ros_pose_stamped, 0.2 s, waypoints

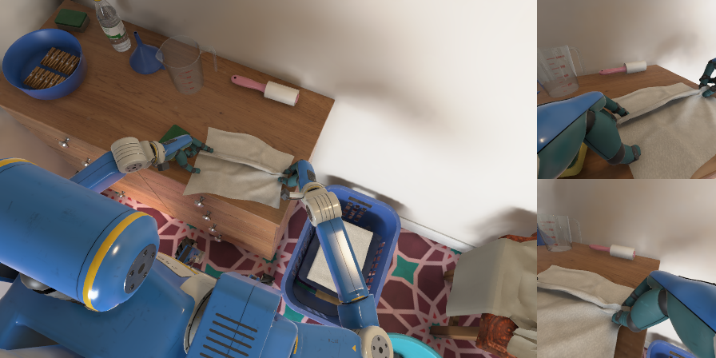R 493 -149 813, -2 59 -81, 100 7 2, 0, tips 19 34 125, 17 48 124, 6 45 63. L 430 90 816, 3 -59 -81, -100 -7 2, 35, tips 11 -19 123, 22 -92 128, 7 -45 62. Base. Camera 104 -253 1791, 34 14 -93, 41 -91 2
right_pose: {position: {x: 0.4929, y: -0.1487, z: 0.8128}, orientation: {x: -0.647, y: -0.696, z: -0.219, w: 0.221}}
right_gripper: {position: 0.0000}
right_thumb: {thumb_x: 0.0193, thumb_y: 0.0337, thumb_z: 0.1252}
right_index: {index_x: 0.0173, index_y: 0.0476, index_z: 0.1244}
right_middle: {middle_x: 0.0063, middle_y: 0.0452, middle_z: 0.0625}
left_pose: {position: {x: 0.4302, y: 0.0903, z: 0.8156}, orientation: {x: 0.698, y: -0.644, z: 0.221, w: 0.220}}
left_gripper: {position: 0.0346}
left_thumb: {thumb_x: 0.0109, thumb_y: -0.0193, thumb_z: 0.1233}
left_index: {index_x: 0.0217, index_y: -0.0925, index_z: 0.1279}
left_middle: {middle_x: 0.0065, middle_y: -0.0453, middle_z: 0.0622}
base: {forward: 0.0000, left: 0.0000, turn_left: 0.000}

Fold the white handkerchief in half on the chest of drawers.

right_pose: {position: {x: 0.4938, y: -0.1486, z: 0.8112}, orientation: {x: -0.647, y: -0.696, z: -0.219, w: 0.220}}
right_thumb: {thumb_x: 0.0217, thumb_y: 0.0783, thumb_z: 0.1008}
right_index: {index_x: 0.0255, index_y: 0.0119, index_z: 0.0997}
right_middle: {middle_x: 0.0063, middle_y: 0.0445, middle_z: 0.0632}
left_pose: {position: {x: 0.4304, y: 0.0907, z: 0.8082}, orientation: {x: 0.699, y: -0.645, z: 0.220, w: 0.216}}
left_gripper: {position: 0.0420}
left_thumb: {thumb_x: -0.0021, thumb_y: -0.0106, thumb_z: 0.1209}
left_index: {index_x: 0.0225, index_y: -0.0964, index_z: 0.1269}
left_middle: {middle_x: 0.0065, middle_y: -0.0456, middle_z: 0.0623}
base: {forward: -0.0001, left: 0.0000, turn_left: 0.000}
